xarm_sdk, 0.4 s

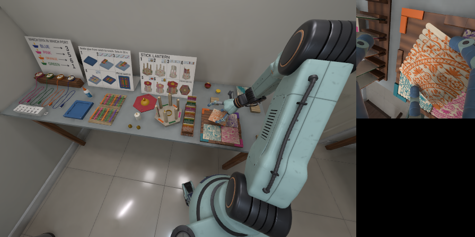R 423 -169 88, 31 40 -86, -62 -60 -50, 117, tips 0 -73 146, 56 30 148, -56 30 148. Base. Camera 40 193 725, 53 -13 -84, -24 -97 0
arm.set_servo_cartesian([423.3, -169.4, 87.7, -149.6, 3.6, -43.8])
arm.set_gripper_position(701)
arm.move_thumb(0.0, -73.3, 146.5)
arm.move_index(55.9, 30.0, 148.5)
arm.move_middle(-55.5, 29.9, 148.2)
base.move(0.0, 0.0, 0.0)

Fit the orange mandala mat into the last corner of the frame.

arm.set_servo_cartesian([441.7, -139.1, 63.5, -143.9, 0.3, -23.7])
arm.set_gripper_position(614)
arm.move_thumb(0.0, -73.4, 146.5)
arm.move_index(42.5, 27.7, 149.5)
arm.move_middle(-42.7, 27.5, 149.1)
base.move(0.0, 0.1, 0.0)
